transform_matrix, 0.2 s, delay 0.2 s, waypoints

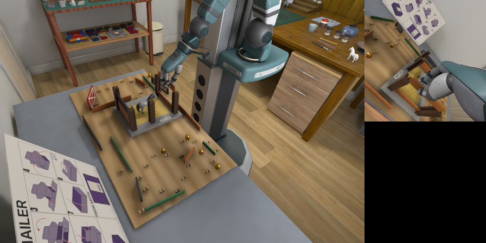R -1 -397 154, -13 0 -99, 1 -100 0, 0, tips 15 39 124, 23 55 126, 7 55 125. Base. Camera 608 -787 653, -56 43 -70, 56 82 6
matrix: 0.991 0.005 -0.133 -0.001 0.006 -1.000 0.001 -0.397 -0.133 -0.002 -0.991 0.154; gripper: 0.000; thumb: 0.015 0.039 0.124; index: 0.023 0.055 0.126; middle: 0.007 0.055 0.125
base: 0.000 0.000 0.000

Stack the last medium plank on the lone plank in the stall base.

matrix: 0.990 0.006 -0.140 -0.002 0.005 -1.000 -0.007 -0.398 -0.140 0.006 -0.990 0.150; thumb: 0.019 0.057 0.117; index: 0.021 0.044 0.121; middle: 0.006 0.045 0.120
